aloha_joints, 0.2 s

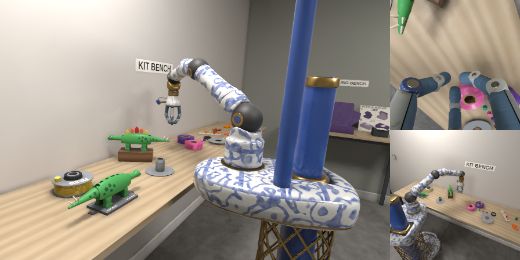R joints 37 54 -24 52 20 77 22, 472 -451 190, 0 0 -100, 21 -98 0, 16, tips 0 -16 147, 14 8 147, -14 8 147. Torso joints 589. Base. Camera 70 885 434, 19 -96 -20, -98 -21 6
[0.649, 0.945, -0.422, 0.907, 0.343, 1.348, 0.378, 0.11, 0.000, -0.016, 0.147, 0.014, 0.008, 0.147, -0.014, 0.008, 0.147, 0.589, 0.000, 0.000, 0.000]

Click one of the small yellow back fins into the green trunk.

[0.650, 0.945, -0.421, 0.906, 0.344, 1.349, 0.377, 0.11, 0.000, -0.016, 0.147, 0.013, 0.008, 0.147, -0.013, 0.008, 0.147, 0.589, -0.004, -0.038, 0.000]
